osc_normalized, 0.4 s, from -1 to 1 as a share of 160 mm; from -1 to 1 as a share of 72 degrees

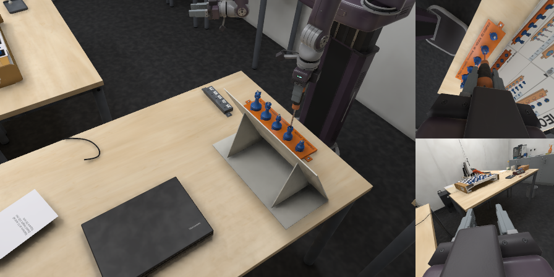R 417 -456 254, 79 -60 -9, -61 -80 0, 50. L 388 215 228, -1 0 -100, 92 40 -1, 31. Base. Camera 1100 761 942, -36 -56 -75, -85 53 0

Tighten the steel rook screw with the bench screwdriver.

[0.000, 0.000, 0.000, 0.000, 0.000, 0.000, -0.06, 0.002, 0.002, -0.001, -0.001, 0.003, -0.182, 0.37, 0.000, 0.000, 0.000]
